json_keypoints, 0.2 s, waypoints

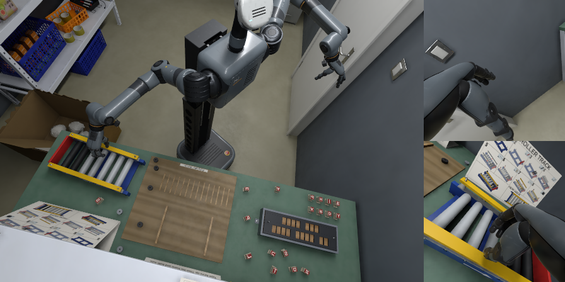R -195 -620 124, 2 2 -100, 41 -91 -1, 32, tips 17 23 124, 26 71 125, 6 71 125, -13 40 66. L 398 443 324, 0 0 -100, -90 -43 0, 96, tips 17 13 122, 29 -106 123, 6 -107 125, -18 -107 121. Base. Camera 426 -621 1178, -23 37 -90, 72 68 9
{"right": {"points": [-197.1, -621.4, 243.7, -205.8, -595.9, 124.0, -184.7, -643.2, 123.5], "thumb": [16.7, 22.6, 123.9], "index": [25.7, 70.9, 125.1], "middle": [5.6, 70.9, 124.9], "ring": [-13.1, 40.2, 66.5]}, "left": {"points": [398.0, 442.8, 444.0, 346.1, 417.6, 323.8, 450.7, 467.7, 324.1], "thumb": [16.9, 12.6, 122.0], "index": [29.1, -106.0, 123.5], "middle": [5.6, -106.9, 124.6], "ring": [-18.0, -107.0, 121.0]}, "base": [0.0, 0.0, 0.000]}

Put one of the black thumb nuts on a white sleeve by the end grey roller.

{"right": {"points": [-144.6, -635.5, 244.3, -152.7, -609.5, 124.5, -132.7, -657.8, 124.1], "thumb": [16.8, 22.1, 123.9], "index": [26.1, 71.0, 125.1], "middle": [5.6, 71.1, 124.9], "ring": [-13.2, 40.2, 66.3]}, "left": {"points": [398.7, 442.3, 444.0, 346.7, 417.2, 323.9, 451.3, 467.3, 324.2]}, "base": [0.1, 0.0, 0.000]}
